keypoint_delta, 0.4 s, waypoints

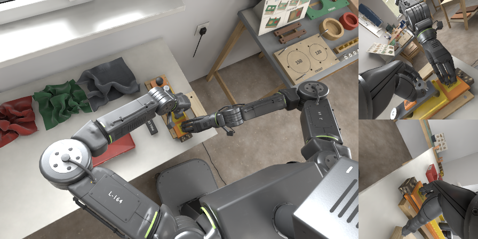R 188 813 209, -22 92 33, -88 -4 -48, 81, tips 13 -10 103, 18 91 103, 4 89 105, -11 90 102, -24 88 86. L 112 723 246, 0 100 0, -89 0 -46, 18, tips 12 -25 104, 18 -57 105, 3 -55 105, -11 -50 102, -23 -52 92. Base. Camera 866, 14 95 27, 99 -15 0

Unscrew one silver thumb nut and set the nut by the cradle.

R498506500506497502506503502t500500500i506497501m500500500 L474479457514499506487499493t501491498i500508498m500503499r500499500l500500500 B500500500
